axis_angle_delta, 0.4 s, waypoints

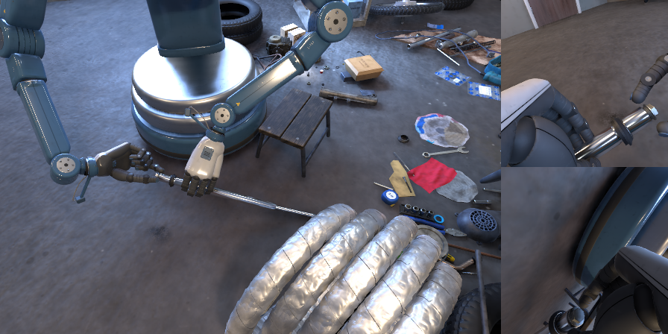R 466 -170 165, 28 92 -28, -93 19 -32, 20, tips 21 37 176, 22 96 178, 9 61 105, -14 57 94, -30 55 84. L 505 -57 134, -6 -37 -93, -94 32 -7, 23, tips 21 -43 177, 29 -88 178, 6 -87 177, -18 -86 172, -40 -87 155. Camera 1190 78 1002, -64 8 -77, 15 99 -3

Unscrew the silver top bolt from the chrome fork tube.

right position: 0.2 0.0 -0.1; rotation: 0.53 -0.51 0.68 0.6; gripper: 2.0; thumb: 0.1 0.0 0.0; index: 0.1 -0.1 -0.1; middle: 0.0 0.0 -0.1; ring: 0.0 0.0 0.0; little: 0.0 0.0 0.0
left position: 0.0 0.0 0.2; rotation: -0.19 0.32 0.93 0.2; gripper: 0.8; thumb: 0.3 -2.7 -0.9; index: 0.0 1.1 -0.3; middle: 0.0 0.8 -0.3; ring: 0.0 0.4 -0.1; little: 0.0 0.0 0.0
